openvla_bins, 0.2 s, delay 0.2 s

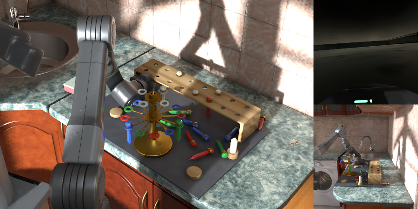R 3 -101 1729, 51 -30 81, -85 -31 42, 53. Base. Camera 996, 0 -80 -60

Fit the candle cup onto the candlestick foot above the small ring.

128 128 128 127 128 128 0 128 128 128
